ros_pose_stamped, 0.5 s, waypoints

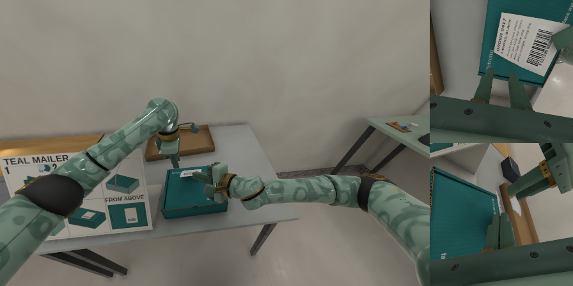R 488 -20 924, 67 65 -35, 50 -4 86, 0. L 560 48 933, 0 0 -100, -100 9 0, 26. Base. Head -12 40. Camera 168 -18 1337, 75 -16 -64, -21 -98 0
right_pose: {position: {x: 0.4878, y: -0.0201, z: 0.9243}, orientation: {x: 0.461, y: 0.681, z: 0.556, w: 0.116}}
right_gripper: {position: 0.0003}
left_pose: {position: {x: 0.5603, y: 0.0480, z: 0.9330}, orientation: {x: -0.675, y: 0.738, z: -0.002, w: 0.001}}
left_gripper: {position: 0.0259}
base: {forward: 0.0000, left: 0.0000, turn_left: 0.000}
head: {pan: -0.209, tilt: 0.698}

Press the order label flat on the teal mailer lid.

right_pose: {position: {x: 0.4863, y: -0.0232, z: 0.9157}, orientation: {x: 0.464, y: 0.681, z: 0.555, w: 0.112}}
right_gripper: {position: 0.0004}
left_pose: {position: {x: 0.5601, y: 0.0398, z: 0.9224}, orientation: {x: -0.675, y: 0.738, z: -0.002, w: 0.001}}
left_gripper: {position: 0.0000}
base: {forward: 0.0001, left: 0.0000, turn_left: 0.000}
